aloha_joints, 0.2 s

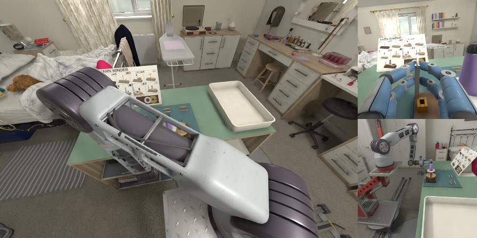R joints -55 68 128 -122 99 -73, 688 274 921, 100 -3 1, -3 -100 -7, 5, tips 18 -10 147, 18 11 146, -18 10 146, -18 -12 146. Torso joints 488. Base. Head -10 49. Camera 248 176 1456, 65 -11 -75, -17 -98 0
[-0.961, 1.182, 2.237, -2.133, 1.730, -1.270, 0.04, 0.018, -0.010, 0.147, 0.018, 0.011, 0.146, -0.018, 0.010, 0.146, -0.018, -0.012, 0.146, 0.488, 0.000, 0.000, 0.000, -0.176, 0.855]

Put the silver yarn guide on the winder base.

[-0.959, 1.188, 2.257, -2.154, 1.740, -1.310, 0.00, 0.018, 0.000, 0.142, 0.018, -0.002, 0.141, -0.018, 0.001, 0.143, -0.018, -0.003, 0.142, 0.488, 0.000, 0.000, 0.000, -0.176, 0.857]
